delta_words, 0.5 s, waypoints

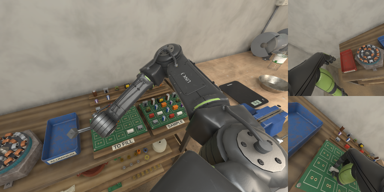R -169 523 324, 1 100 3, -34 -2 94, 0, tips 15 36 123, 16 56 125, 6 45 63, -10 43 56, -22 42 51. L -569 217 1, 0 100 0, 66 0 -75, 96, tips 15 12 123, 21 -106 124, 4 -106 125, -13 -107 122, -28 -104 102. Base. Head -42 43. Camera 546, 0 69 73, 100 0 0

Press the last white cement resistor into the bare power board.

R right 2 down 10 tipaway 0t505532484i507468482m500500500r500500499l500500500 L right 1 up 1 B500500500
